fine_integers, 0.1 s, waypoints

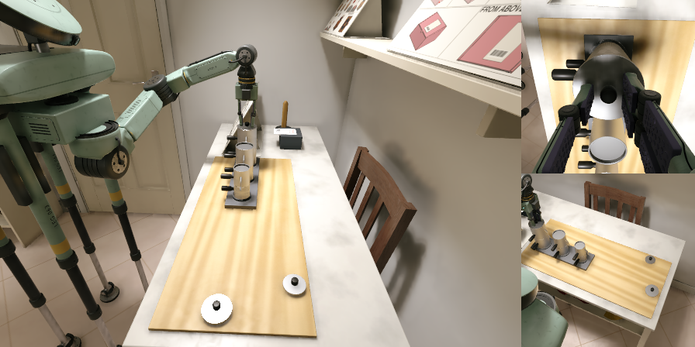R 592 377 218, 0 0 -100, 99 15 0, 32. Base. Camera 809 -613 584, -13 85 -52, 99 17 3
59180,37699,21826,-20439,-23857,12,3151,0,0,0

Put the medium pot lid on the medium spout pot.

59317,37005,23126,-20637,-23733,10,3154,56,11,0
